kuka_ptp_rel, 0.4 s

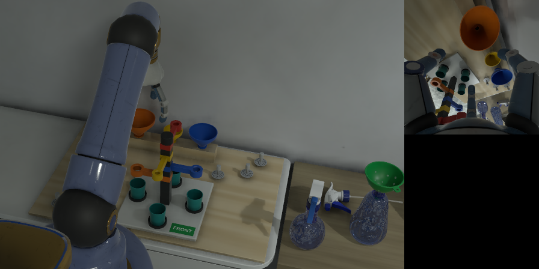R joints 3 45 16 75 -14 62 76, 617 61 180, 0 -1 -100, 49 -87 1, 105, tips 0 -61 147, 53 30 147, -52 30 147. Torso joints 589. Base. Camera -650 -339 1140, 77 15 -62, 23 -97 5

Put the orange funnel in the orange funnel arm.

PTP_REL {A1 -2.19, A2 10.06, A3 4.03, A4 -11.09, A5 -5.47, A6 1.76, A7 -21.94}
GRIP(105.5)
